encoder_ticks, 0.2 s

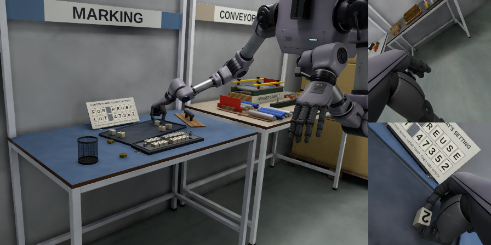R joints -13 45 72 13 -41 63, 351 -679 31, 0 0 -100, 60 -80 0, 13, tips 14 27 124, 22 65 125, 5 44 72, -11 40 63, -27 37 57. L joints -4 7 139 -9 -101 23, 380 330 260, 1 0 -100, -91 -42 -1, 96, tips 15 12 123, 26 -105 124, 5 -106 125, -16 -106 122, -40 -102 103. Torso joints 509. Base. Camera 1072 939 501, -46 -85 -26, -88 47 5
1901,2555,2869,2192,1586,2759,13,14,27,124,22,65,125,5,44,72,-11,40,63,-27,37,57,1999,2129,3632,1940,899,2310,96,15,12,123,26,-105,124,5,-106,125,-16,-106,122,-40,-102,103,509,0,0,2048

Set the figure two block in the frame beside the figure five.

1890,2567,2888,2199,1577,2769,0,16,39,121,21,53,121,5,44,69,-11,40,61,-27,37,56,1999,2127,3632,1940,899,2309,96,15,12,123,26,-105,124,5,-106,125,-16,-106,122,-40,-102,103,510,0,0,2048
